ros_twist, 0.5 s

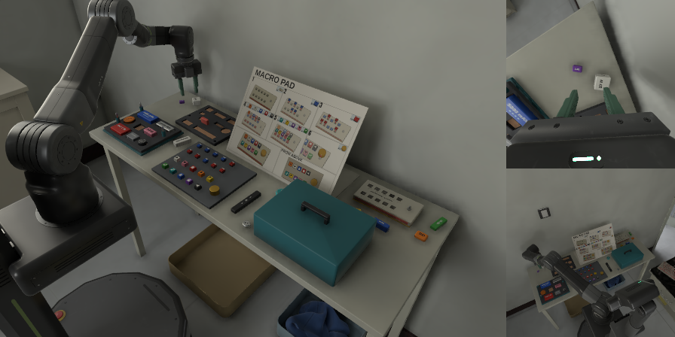R 714 312 68, -1 0 -100, 93 -36 0, 48. Base. Camera -122 -829 759, 57 54 -62, 68 -73 -1

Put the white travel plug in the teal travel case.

twist: {linear: {x: 0.044, y: -0.014, z: -0.027}, angular: {x: 0.00, y: 0.00, z: -0.40}}
gripper: {position: 0.048}
cmd_vel: {linear: {x: 0.000, y: 0.000}, angular: {z: 0.000}}
